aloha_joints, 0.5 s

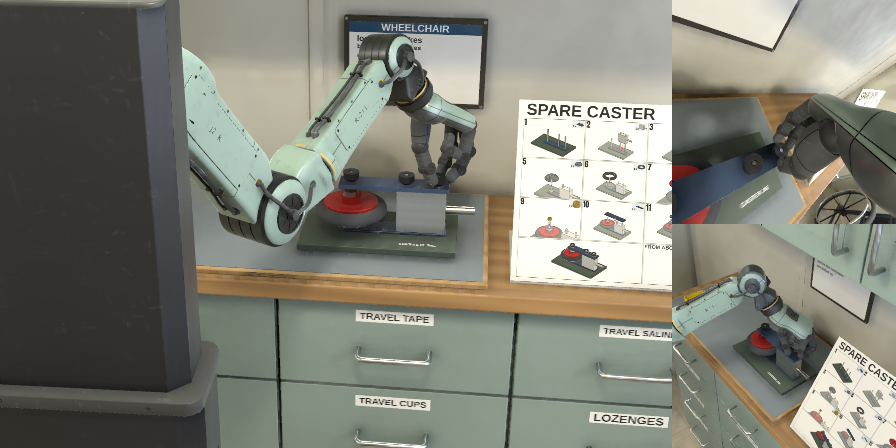R joints 30 32 88 -14 -84 21, 659 -366 1040, 1 0 -100, 60 -80 0, 17, tips 9 36 148, 33 71 150, 7 74 149, -14 52 67. Torso joints 748. Base. Camera -1099 -355 1788, 90 8 -43, 9 -100 0
[0.519, 0.551, 1.528, -0.241, -1.471, 0.359, 0.15, 0.009, 0.036, 0.148, 0.033, 0.071, 0.150, 0.007, 0.074, 0.149, -0.014, 0.052, 0.067, 0.748, 0.000, 0.000, 0.000]

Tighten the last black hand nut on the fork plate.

[0.520, 0.553, 1.524, -0.242, -1.477, 0.357, 0.30, 0.017, 0.030, 0.148, 0.032, 0.083, 0.149, 0.007, 0.083, 0.149, -0.014, 0.050, 0.073, 0.748, 0.000, 0.000, 0.000]
